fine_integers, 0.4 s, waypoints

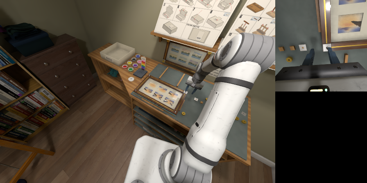R 598 -73 898, 0 0 -100, 31 95 0, 42. Base. Camera -5 174 1526, 59 19 -78, 30 -95 0
59837,-7274,89820,4853,31025,-58,4157,0,0,0

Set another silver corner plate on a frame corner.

57879,-14546,87729,4864,31029,-51,4153,10,0,0
